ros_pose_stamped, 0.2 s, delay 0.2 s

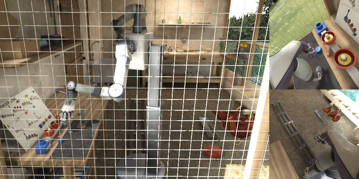R 300 -251 1350, 38 -8 -92, -61 -77 -18, 96, tips 15 -12 123, 21 106 124, 4 106 125, -13 107 122, -28 104 102. L 350 564 951, 8 2 -100, 28 -96 0, 48, tips 15 -17 125, 24 -80 126, 6 -79 125, -10 -40 66, -21 -39 60. Base. Camera -456 1618 1571, 29 -91 -31, -95 -31 1
right_pose: {position: {x: 0.2999, y: -0.2510, z: 1.3498}, orientation: {x: -0.921, y: 0.335, z: -0.196, w: 0.027}}
right_gripper: {position: 0.0960}
right_thumb: {thumb_x: 0.0150, thumb_y: -0.0121, thumb_z: 0.1231}
right_index: {index_x: 0.0211, index_y: 0.1056, index_z: 0.1242}
right_middle: {middle_x: 0.0040, middle_y: 0.1063, middle_z: 0.1253}
right_ring: {ring_x: -0.0125, ring_y: 0.1067, ring_z: 0.1216}
right_little: {little_x: -0.0281, little_y: 0.1044, little_z: 0.1022}
left_pose: {position: {x: 0.3505, y: 0.5636, z: 0.9508}, orientation: {x: -0.989, y: -0.142, z: -0.040, w: 0.003}}
left_gripper: {position: 0.0476}
left_thumb: {thumb_x: 0.0152, thumb_y: -0.0167, thumb_z: 0.1246}
left_index: {index_x: 0.0235, index_y: -0.0801, index_z: 0.1256}
left_middle: {middle_x: 0.0065, middle_y: -0.0786, middle_z: 0.1254}
left_ring: {ring_x: -0.0097, ring_y: -0.0404, ring_z: 0.0663}
left_little: {little_x: -0.0210, little_y: -0.0390, little_z: 0.0596}
base: {forward: 0.0000, left: 0.0000, turn_left: 0.000}

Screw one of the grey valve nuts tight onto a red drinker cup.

right_pose: {position: {x: 0.3002, y: -0.2512, z: 1.3497}, orientation: {x: -0.921, y: 0.335, z: -0.196, w: 0.027}}
left_pose: {position: {x: 0.3149, y: 0.5605, z: 0.9437}, orientation: {x: -0.994, y: -0.112, z: -0.002, w: 0.000}}
left_gripper: {position: 0.0370}
left_thumb: {thumb_x: 0.0152, thumb_y: -0.0227, thumb_z: 0.1241}
left_index: {index_x: 0.0235, index_y: -0.0725, index_z: 0.1251}
left_middle: {middle_x: 0.0065, middle_y: -0.0728, middle_z: 0.1249}
left_ring: {ring_x: -0.0097, ring_y: -0.0405, ring_z: 0.0656}
left_little: {little_x: -0.0213, little_y: -0.0395, little_z: 0.0591}
